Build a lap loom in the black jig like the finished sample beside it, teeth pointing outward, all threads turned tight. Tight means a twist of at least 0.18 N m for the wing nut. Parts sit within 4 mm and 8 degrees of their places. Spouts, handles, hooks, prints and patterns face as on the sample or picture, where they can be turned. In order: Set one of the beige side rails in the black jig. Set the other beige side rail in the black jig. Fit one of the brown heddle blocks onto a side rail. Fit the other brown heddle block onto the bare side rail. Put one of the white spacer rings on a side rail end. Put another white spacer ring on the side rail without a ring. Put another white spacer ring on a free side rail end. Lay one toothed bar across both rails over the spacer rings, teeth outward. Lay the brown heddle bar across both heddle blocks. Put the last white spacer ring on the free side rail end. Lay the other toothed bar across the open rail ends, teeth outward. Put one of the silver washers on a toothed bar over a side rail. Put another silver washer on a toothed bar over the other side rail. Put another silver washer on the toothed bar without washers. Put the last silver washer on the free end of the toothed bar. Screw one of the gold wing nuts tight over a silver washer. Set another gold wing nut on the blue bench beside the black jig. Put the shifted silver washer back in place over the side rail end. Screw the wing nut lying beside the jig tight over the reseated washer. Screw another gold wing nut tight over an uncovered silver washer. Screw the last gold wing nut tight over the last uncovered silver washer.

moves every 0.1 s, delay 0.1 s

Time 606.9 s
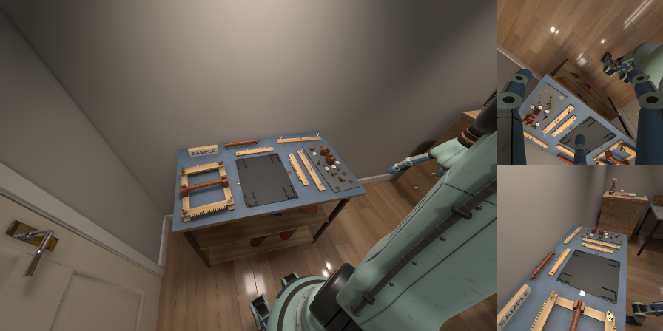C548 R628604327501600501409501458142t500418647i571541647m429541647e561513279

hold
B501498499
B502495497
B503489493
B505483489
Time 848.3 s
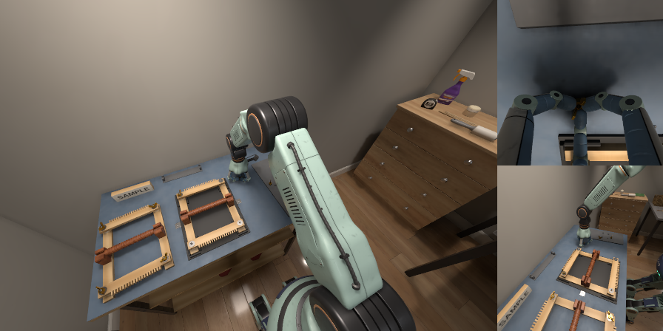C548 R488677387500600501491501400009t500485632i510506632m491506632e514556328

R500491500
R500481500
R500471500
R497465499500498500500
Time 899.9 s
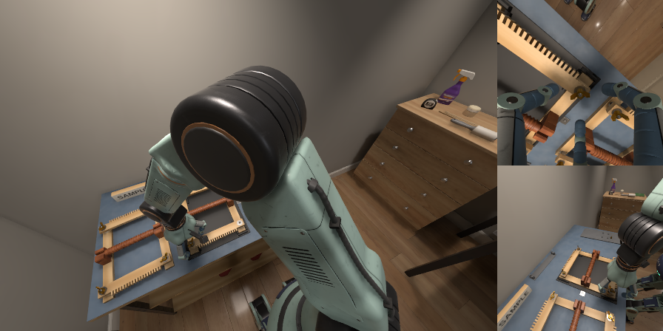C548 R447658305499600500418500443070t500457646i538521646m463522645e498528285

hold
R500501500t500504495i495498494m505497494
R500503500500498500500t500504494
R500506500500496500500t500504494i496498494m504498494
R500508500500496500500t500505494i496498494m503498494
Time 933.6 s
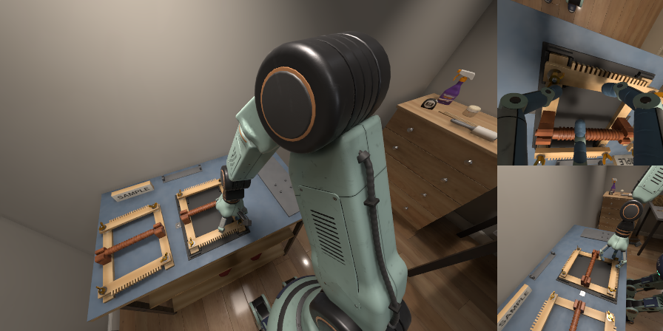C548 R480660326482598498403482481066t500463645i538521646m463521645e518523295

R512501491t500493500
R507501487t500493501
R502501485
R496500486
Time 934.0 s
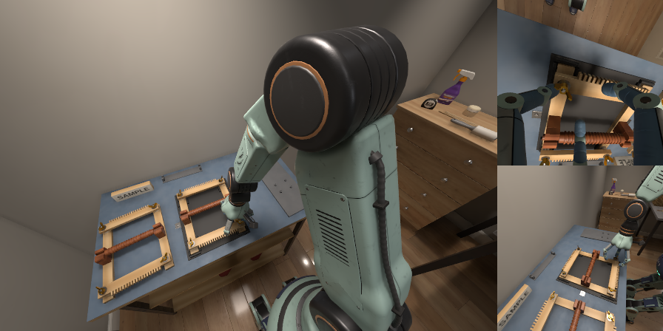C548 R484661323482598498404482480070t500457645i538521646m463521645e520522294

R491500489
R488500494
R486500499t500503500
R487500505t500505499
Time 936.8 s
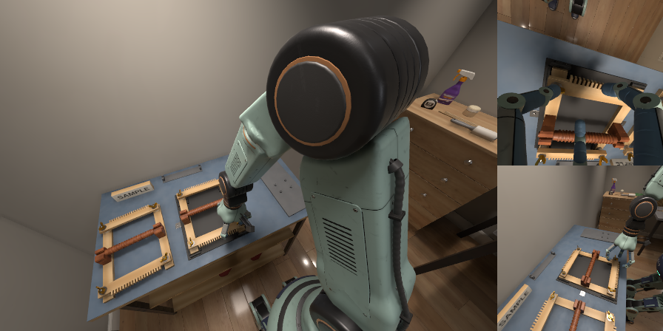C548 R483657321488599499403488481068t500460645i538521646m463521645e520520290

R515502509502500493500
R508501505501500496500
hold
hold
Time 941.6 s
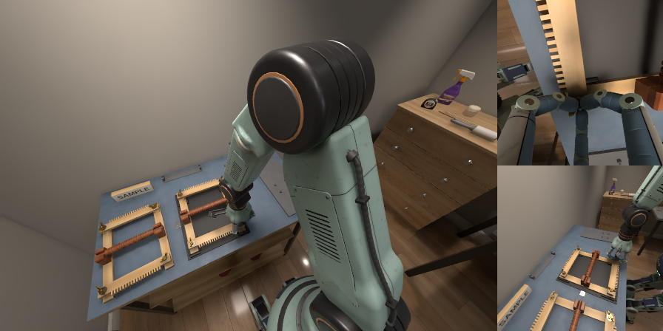C548 R490666325499600502532499595008t500488632i512502631m491508633e515525297

R500500500499536501500
R500500500500537501500
R500500500500536500500i476500485m519481477
R500500500500536500500
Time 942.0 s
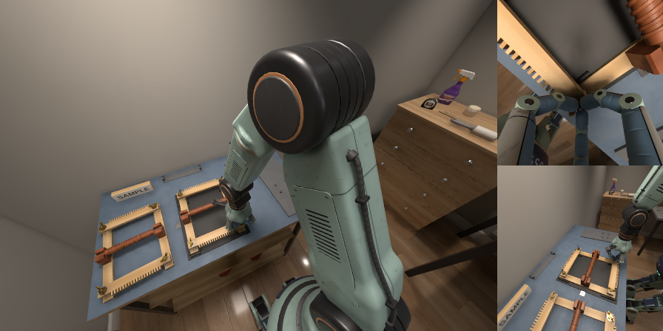C548 R490666325499600501575500566009t500489632i512502631m491509633e515525297

R500500500500534501500
R501500500500523501500t500513490i475503485m518480477
R501500500500511501500
R500500500500505501500i475506484m517478476
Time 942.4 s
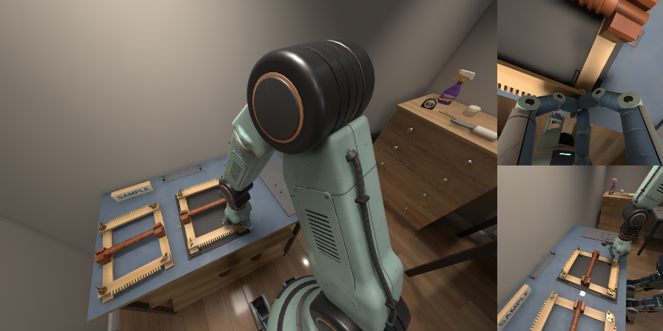C548 R490666325499600501596500527009t500489631i513499631m491510633e515525297

hold
hold
Rt500506496i486501493m511488489
Rt500499500i499500500m501500500
Rt500498500i502501500m498501500
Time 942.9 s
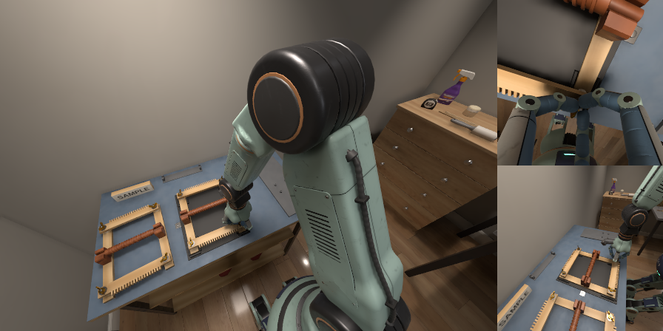C548 R490666325499600501597501524009t500489631i513499631m491510633e515525297

Rt500495500i504503500m496502500
Rt500489501i509509501m490504500
Rt500486502i513514501m486505500
Ri513515501m489503500
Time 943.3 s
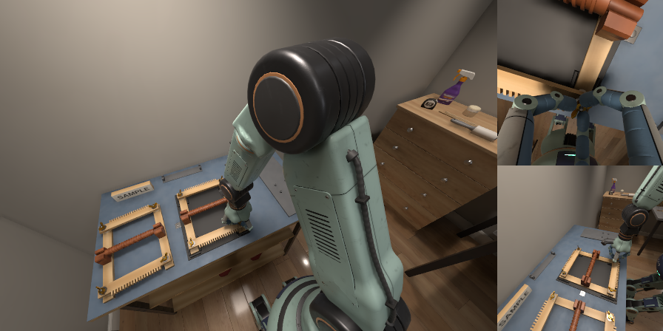C548 R490666325499600501597501523017t500484631i517500631m487512633e515525297

Ri510514501m493501500
Rt500498500i502507501m498499500
Ri497501501
Ri495498500
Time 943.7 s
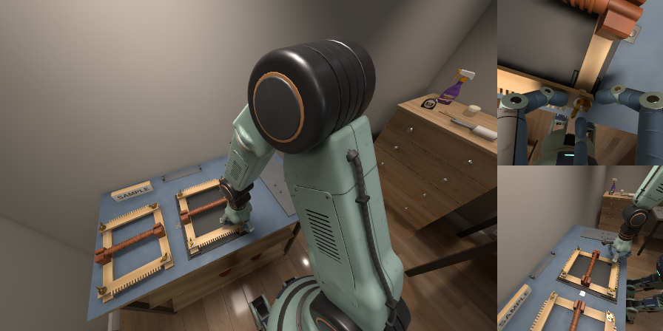C548 R490666325499600501597501523042t500473633i529516632m477515633e515525297

hold
hold
R500494500t500493503i509505509m489506508
R500485500t500485511i517510514m482510513
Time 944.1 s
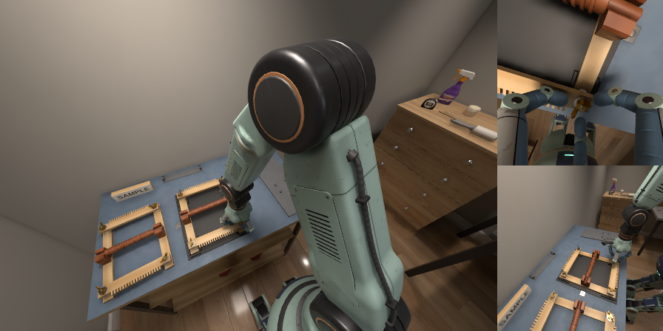C548 R490666325499600501597501523039t500473633i524514632m477514633e515525297

R496474501t500481513m483509512
R492465504
R487459507
R483457509
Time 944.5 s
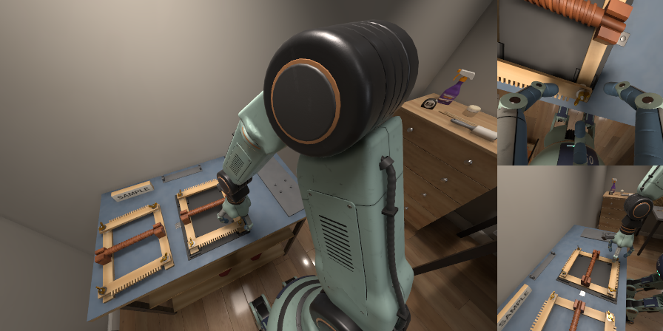C548 R488656326498600501597501523077t500455646i541524646m459524646e520520290

R481460509
R482464508t500499500
R486473507t500499500
R491483505
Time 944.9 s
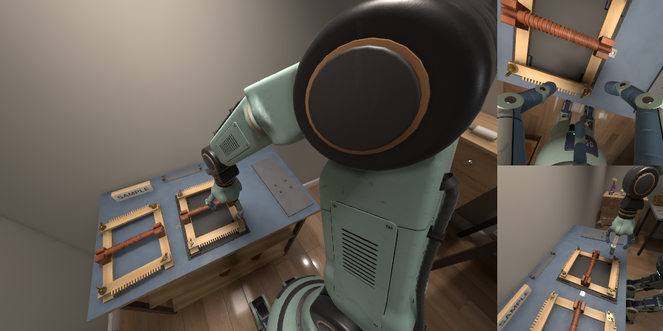C548 R481638329498600501597501523079t500453647i541524646m458524647e525515283

R496492502
hold
R500500500
hold
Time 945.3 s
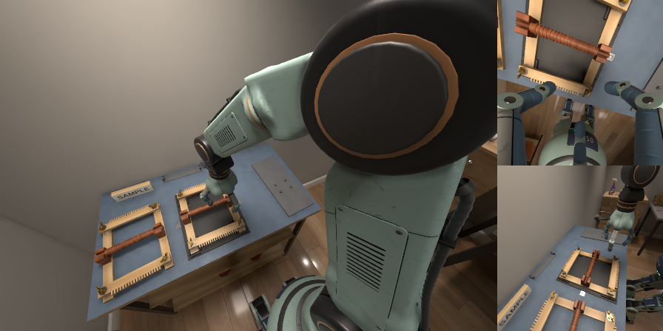C548 R479633330499600501597501523080t500452647i541524646m458524647e526515282

hold
hold
hold
hold
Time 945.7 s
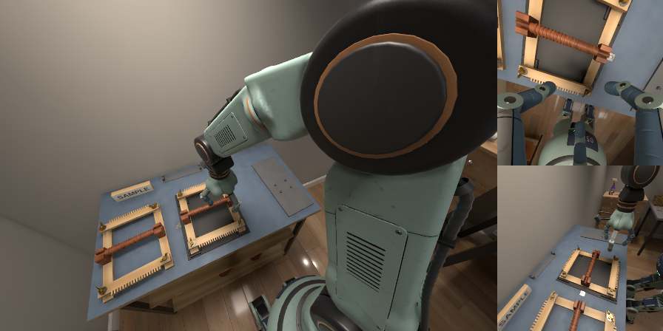C548 R479633330498600501597501523080t500452647i541524646m458524647e526515282

hold
hold
hold
hold
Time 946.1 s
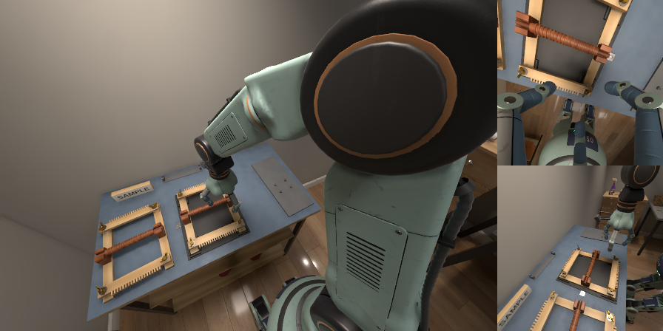C548 R479633330498600501597501523080t500452647i541524646m458524647e526515282

done
